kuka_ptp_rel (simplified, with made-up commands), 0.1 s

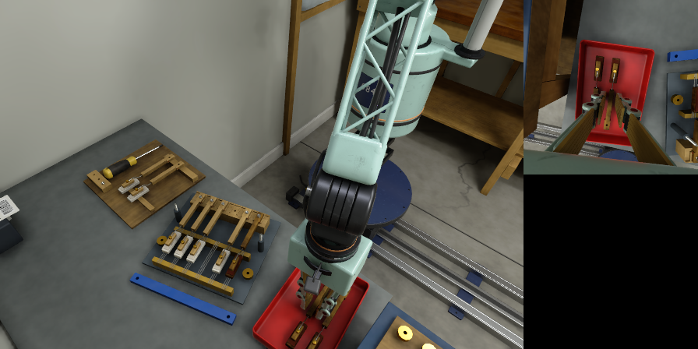R joints -19 59 86 0 35 13, 872 287 41, 1 0 -100, 10 -100 0, 24. Torso joints 148. Base. Camera 1207 422 785, -53 -46 -72, -66 75 1

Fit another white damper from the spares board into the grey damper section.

PTP_REL {A1 0.00, A2 -0.97, A3 0.11, A4 0.00, A5 0.84, A6 0.00}
